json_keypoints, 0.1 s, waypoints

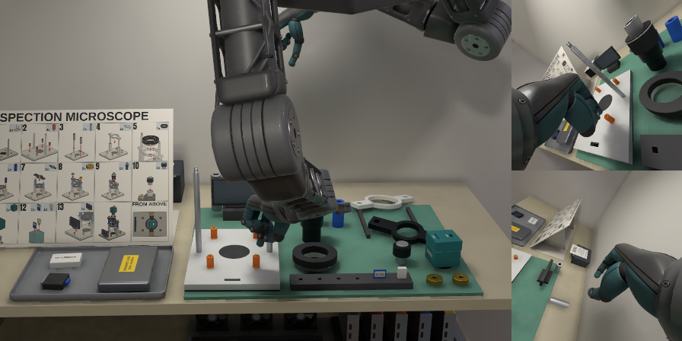R 379 -308 349, 0 1 -100, 91 42 0, 13, tips 15 27 124, 15 67 125, 6 43 74, -10 40 66. L 170 37 82, 35 3 -94, -87 39 -31, 0, tips 21 -44 80, 17 -48 124, 6 -43 75, -10 -40 66. Base. Camera -635 1030 701, 59 -72 -35, -77 -63 -1
{"right": {"points": [379.2, -309.0, 469.4, 363.8, -315.3, 349.4, 393.9, -301.3, 349.4], "thumb": [14.7, 26.9, 124.2], "index": [15.3, 67.1, 125.2], "middle": [6.2, 42.9, 74.1], "ring": [-9.9, 40.3, 65.6]}, "left": {"points": [127.7, 32.6, 193.9, 161.3, 40.4, 78.5, 178.6, 32.6, 84.8], "thumb": [20.8, -44.5, 80.0], "index": [17.2, -47.6, 124.5], "middle": [5.7, -43.2, 74.9], "ring": [-10.2, -39.9, 65.9]}, "base": [0.0, 0.0, 0.000]}

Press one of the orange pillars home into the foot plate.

{"right": {"points": [379.3, -308.6, 469.4, 363.5, -315.1, 349.4, 394.3, -300.7, 349.4], "thumb": [14.7, 26.8, 124.2], "index": [15.2, 66.7, 125.2], "middle": [6.1, 43.1, 74.3], "ring": [-9.9, 40.2, 65.4]}, "left": {"points": [146.3, 40.8, 198.2, 167.9, 39.7, 79.8, 186.6, 35.2, 84.9], "thumb": [20.8, -44.5, 79.9], "index": [16.6, -48.2, 124.7], "middle": [5.8, -43.2, 74.9], "ring": [-10.3, -39.5, 66.7]}, "base": [-0.4, -0.4, 0.000]}
